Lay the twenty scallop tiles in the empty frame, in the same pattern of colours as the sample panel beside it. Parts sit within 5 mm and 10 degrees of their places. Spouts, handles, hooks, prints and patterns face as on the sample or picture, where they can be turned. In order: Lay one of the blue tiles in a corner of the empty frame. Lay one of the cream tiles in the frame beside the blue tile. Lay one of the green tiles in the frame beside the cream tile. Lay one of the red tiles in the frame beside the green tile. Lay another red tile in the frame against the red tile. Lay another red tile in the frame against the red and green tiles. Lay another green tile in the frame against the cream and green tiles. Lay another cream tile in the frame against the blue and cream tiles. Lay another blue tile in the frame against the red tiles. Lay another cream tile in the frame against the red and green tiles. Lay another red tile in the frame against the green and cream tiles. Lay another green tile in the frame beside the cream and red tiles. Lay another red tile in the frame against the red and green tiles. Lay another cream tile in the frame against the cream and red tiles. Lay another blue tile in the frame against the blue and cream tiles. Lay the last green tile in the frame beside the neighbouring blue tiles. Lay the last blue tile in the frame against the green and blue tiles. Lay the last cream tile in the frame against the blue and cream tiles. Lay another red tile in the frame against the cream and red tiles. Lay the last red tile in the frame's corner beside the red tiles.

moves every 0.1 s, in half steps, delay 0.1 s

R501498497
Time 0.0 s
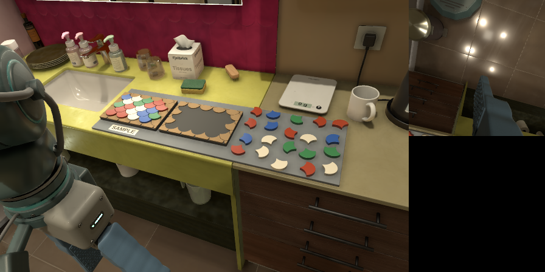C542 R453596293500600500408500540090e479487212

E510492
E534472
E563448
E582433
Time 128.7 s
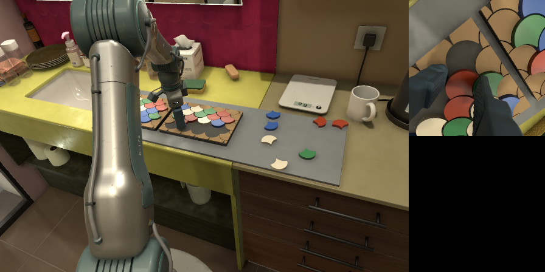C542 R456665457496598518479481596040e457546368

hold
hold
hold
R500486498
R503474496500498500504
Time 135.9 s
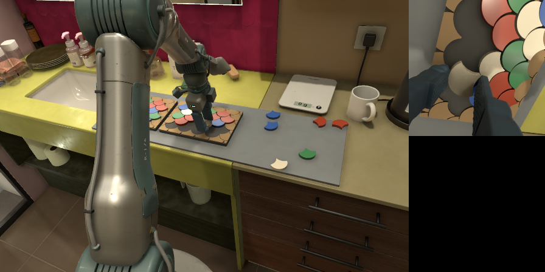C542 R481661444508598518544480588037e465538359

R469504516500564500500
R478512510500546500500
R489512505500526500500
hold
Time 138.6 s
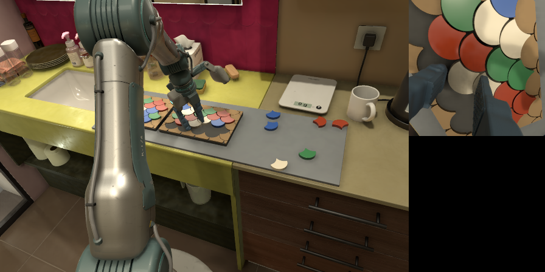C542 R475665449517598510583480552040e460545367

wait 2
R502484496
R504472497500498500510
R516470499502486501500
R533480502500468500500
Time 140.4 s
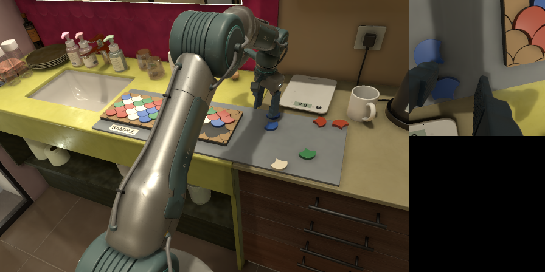C542 R528661456488599512431483570050e494559370

R523514502501474499500
R508508500
R502498499499498498500
hold
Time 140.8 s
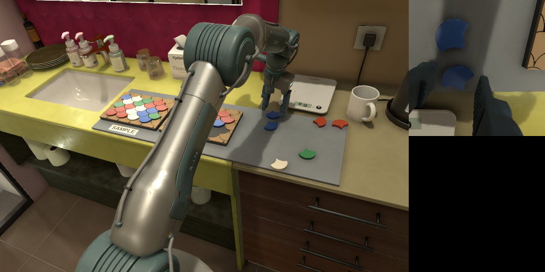C542 R533664457487599510420483557050e499566373

hold
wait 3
R496498498
R494498499
hold
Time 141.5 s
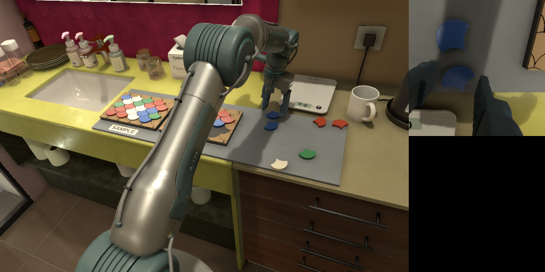C542 R533664457487599509420484557050e498566373

hold
hold
R502510499
R503520500
R503524500
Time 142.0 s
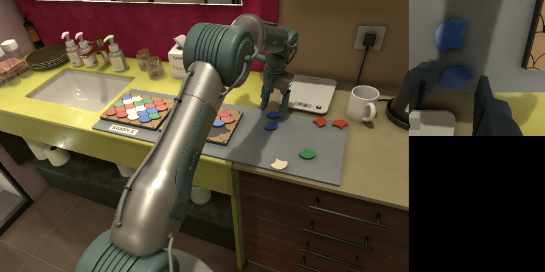C542 R533665457487599510420484557050e498567373

R500518500
R499510498
hold
hold
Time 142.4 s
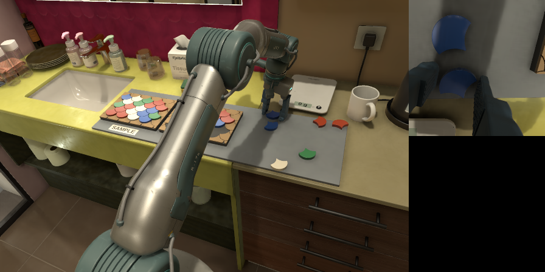C542 R533669457487599509420484557050e499569374

R497498497500500500486
hold
hold
hold
hold
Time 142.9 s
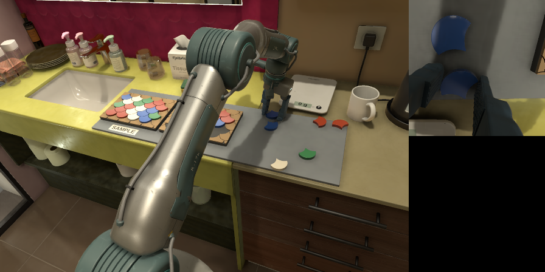C542 R533669457487599509420484557044e499569374

hold
R499496498502500499492
hold
hold
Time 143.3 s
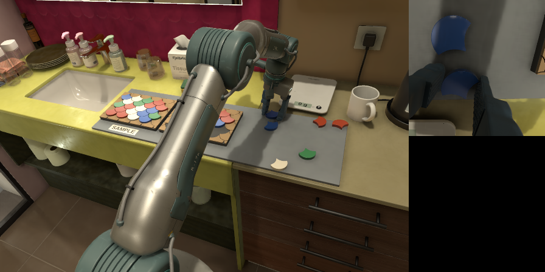C542 R533669457487599510420484557043e499569374

hold
R499480498
R496462498500502500500
R481452495501504502500
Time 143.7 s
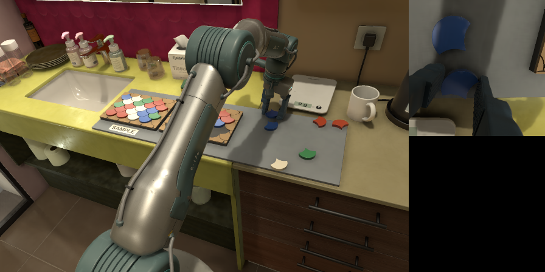C542 R533667457487599510420484557043e499568374

R458458490501508502500
R429472484501514502500
R402486480501520504500
R383494475503524506500
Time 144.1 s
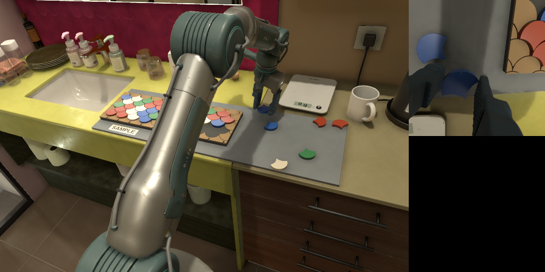C542 R523661455487598512425482563043e494560370

R372496473504526504500
R366496470504528504500
R367498471505528504500
R384498474504524505500
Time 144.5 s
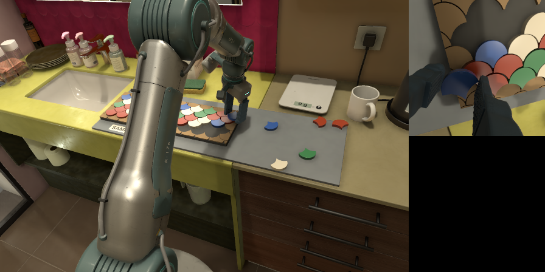C542 R497661449487598518439478576043e481547364

R402498479502520504500
R431502484501514503500
R455508488501508503500
R479506492501504503500
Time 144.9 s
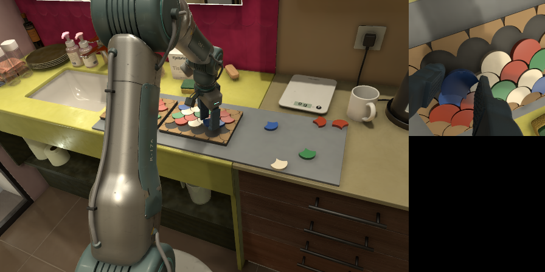C542 R479661446488597521450476583043e471540359

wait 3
R501498498
hold
R503498499
hold
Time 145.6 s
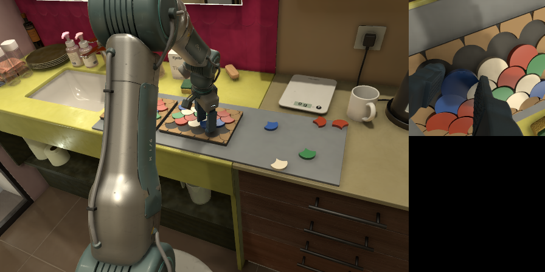C542 R478662445487597521451475583043e470540359

hold
hold
R502506496501500498500
R502514496
R502514501
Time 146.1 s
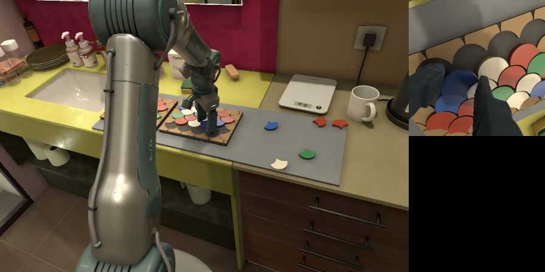C542 R478663445488597522451475583043e470540359

R501506507
R501500507
R501500503
hold
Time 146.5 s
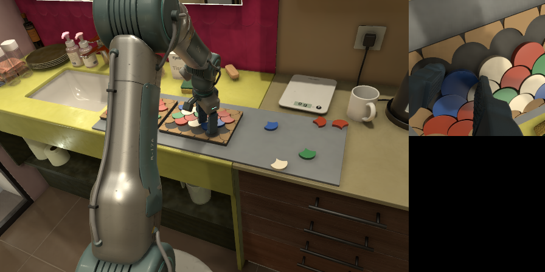C542 R478665447488597521451475583043e470541361

R501498498500500500510
R501498498500500500503
hold
hold
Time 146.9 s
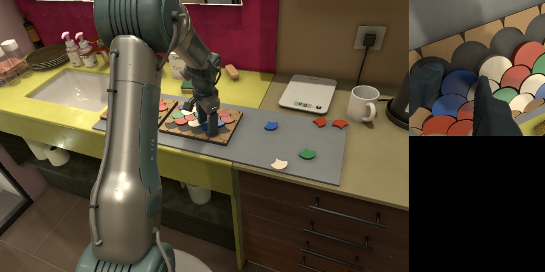C542 R478665447488597521451475583052e470542362

hold
R499498497
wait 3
R501486498
R503474497
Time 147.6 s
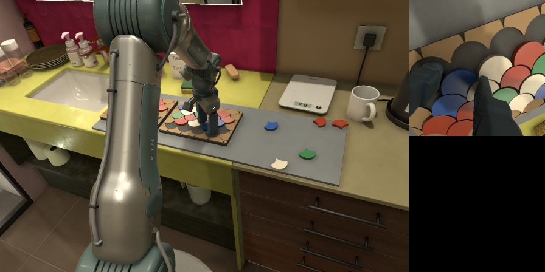C542 R478665447488597521451475583046e470542361

R516470490
R534478478
R562490465498498499500
R585496454
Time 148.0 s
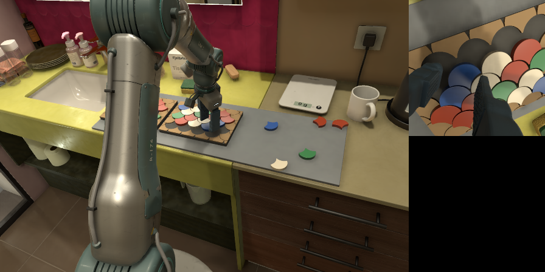C542 R482661445488597522450475583046e471539358

R604498443498498499500
R614496437498496499500
R618498435496496498500
R619498436496496498500
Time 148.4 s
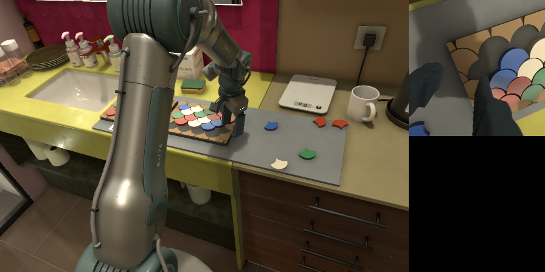C542 R501661435488597520449476582046e480538353

R618498436496496498500
R618498437497496496500
R618498436496498495500
R614498437495498497500
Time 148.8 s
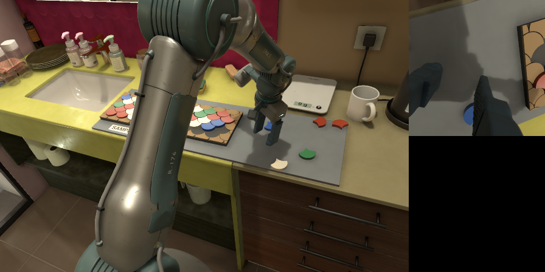C542 R526661422488598518446478581046e491539348

R602502444496496498500
R586508454
R560514468498498496500
R538518478
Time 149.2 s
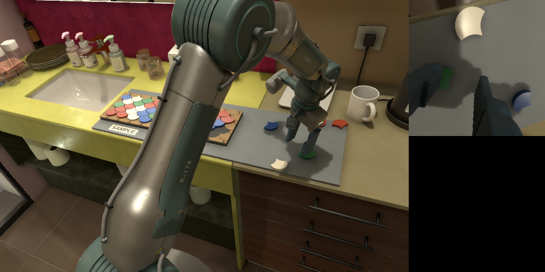C542 R545661412488598516444480580046e502542345

R515512490
hold
hold
hold
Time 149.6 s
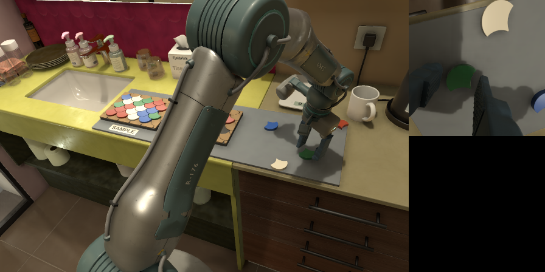C542 R553664408489598515443481580046e505544345

R498498499
hold
hold
R496496500
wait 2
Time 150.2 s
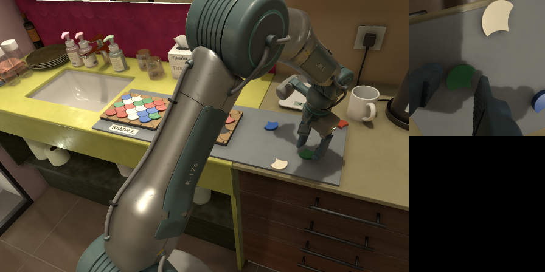C542 R553664408490598515443482580046e505544345

hold
R497510498500498500500
R497520498
R497524498500498500500
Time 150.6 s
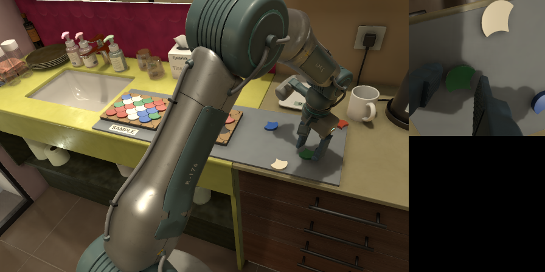C542 R552666408489598515443482580046e505544345

R498518499
R498510499
hold
hold
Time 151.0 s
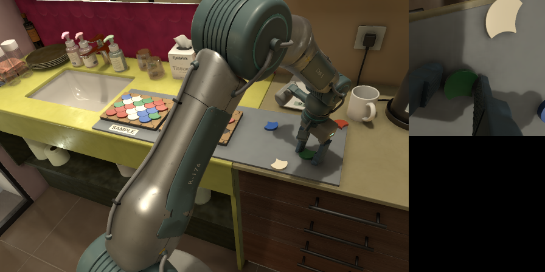C542 R552669408489598515442482580046e506546346

R498500499500500500485
hold
hold
hold
hold
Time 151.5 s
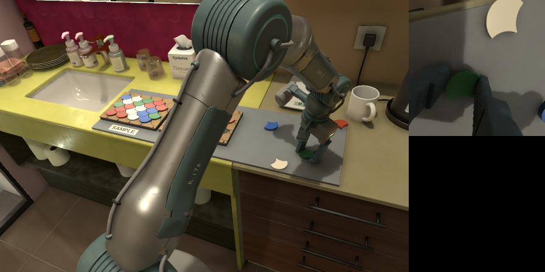C542 R552669408489598515442482580037e506546347

R497498498502500501493
R497498498500500500504
hold
hold
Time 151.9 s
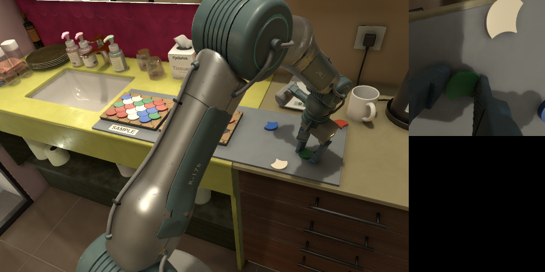C542 R552669408489598515442481580037e507546346

hold
hold
R497480501
R494462501
R481452507501502498500
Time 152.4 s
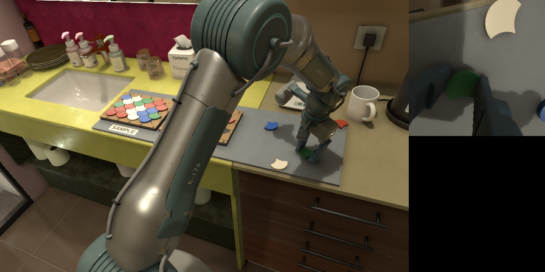C542 R552668408489598515442482580037e506546346

R463458517502506501500
R438472533502512501500
R415486545500516500500
R395494554500520500500
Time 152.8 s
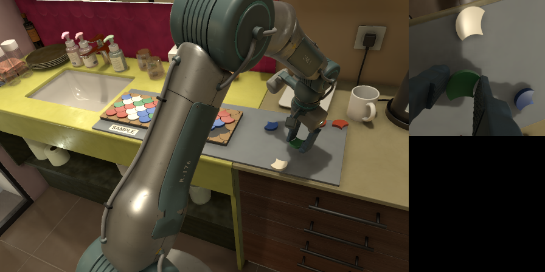C542 R544661413490598516447481583037e500541345

R387496559502522501500
R383496560502524501500
R383496562502524501500
R383496564502522501500
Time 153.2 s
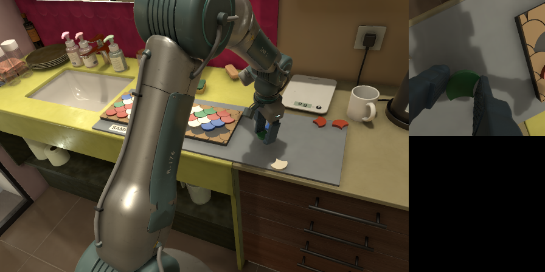C542 R521660425493598517461481590037e489538349

R385498560503522503500
R397498553503520503500
R414498544502516500500
R439506531502512500500
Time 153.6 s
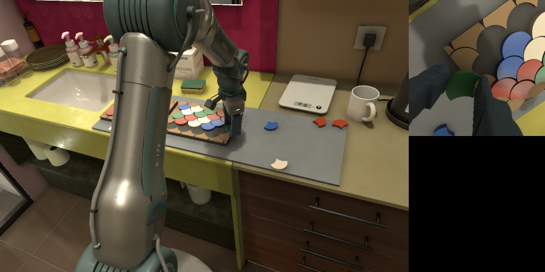C542 R499661436495598519475480595037e478537354

R460514520502508502500
R483512508
hold
hold
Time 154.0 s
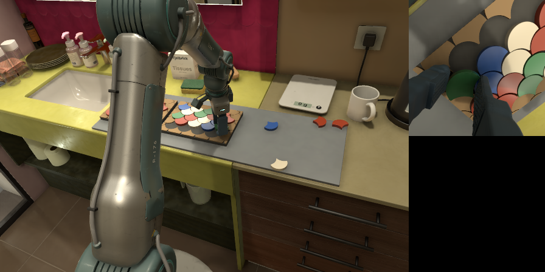C542 R491663441495598520480479596037e474539357

hold
R500498498
hold
R500500498
R500506498500502498500
R500508500500500498500
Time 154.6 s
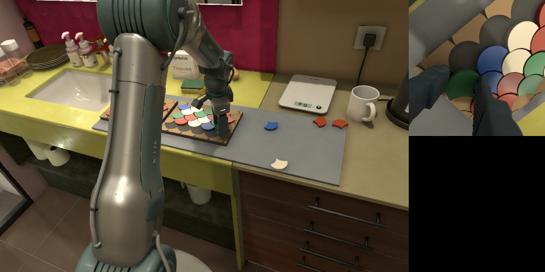C542 R492663441495598520480479596037e474539357

R500506502500496500500
R500502504
R500502502500498500500
hold
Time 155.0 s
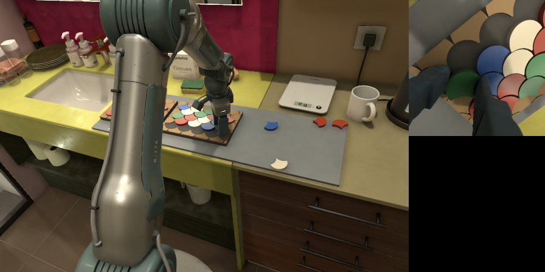C542 R492665441495598520479479595037e474540359

hold
R500498498500500500510
R500498498500500500503
hold
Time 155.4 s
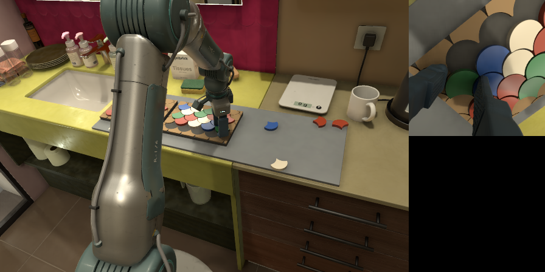C542 R492665442496598520479479595045e474540359

hold
hold
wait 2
R498486498
R502474498500498500504
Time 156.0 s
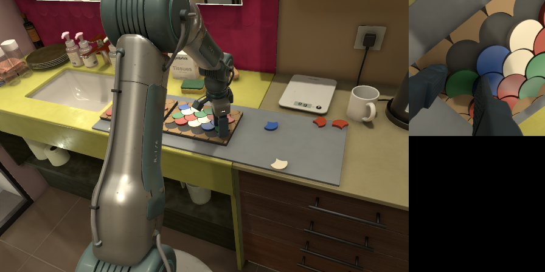C542 R492665442496598520479480595040e474540359

R516470498500490500500
R537480497500478500500
R563490496500464500500
R586496498498450500500
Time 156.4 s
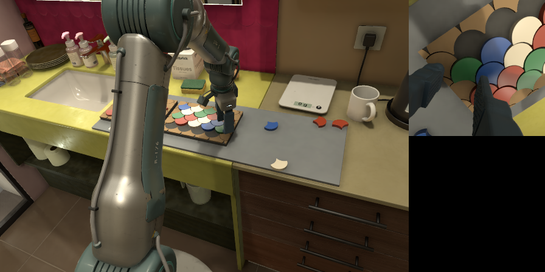C542 R496661441494598519469480593044e475539357

R605498497498438499500
R613498498498434499500
R605502496501438498500
R588506497501446498500
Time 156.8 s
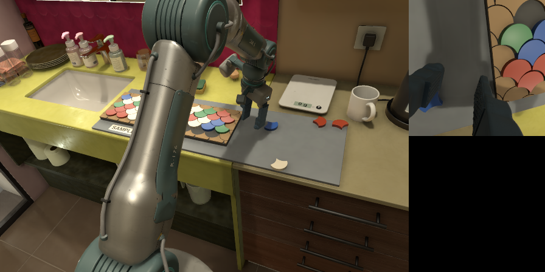C542 R518661442487598514433481571044e487546360

R562512496500462497500
R540516499499476499500
R517512499
R504504499500496500500
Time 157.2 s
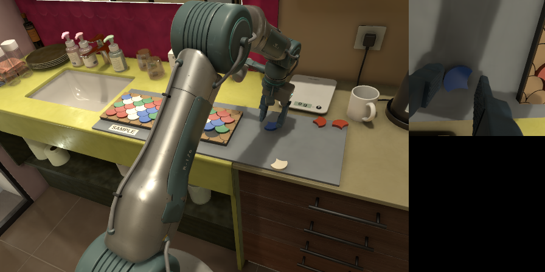C542 R530664441484598510417481553044e496553363

R499498498
hold
R499500498
R497508500
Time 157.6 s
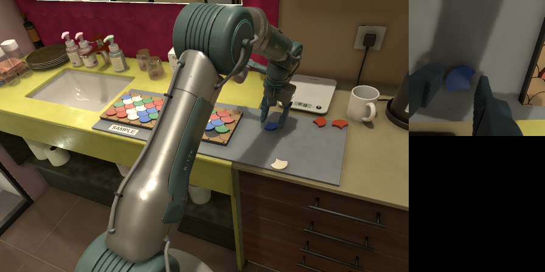C542 R530664441484598510417481552044e497554364

R497518500
R497522500500498500500
R499520498
R499512498
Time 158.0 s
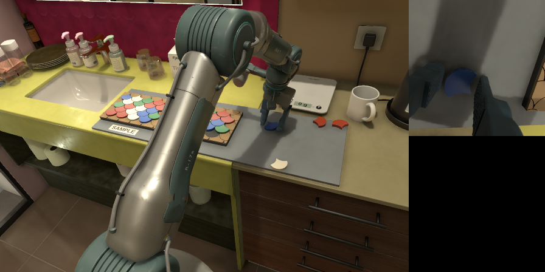C542 R530668442484598510416481551044e498556365

hold
hold
R499498498502500499487
hold
R499498498500500500500
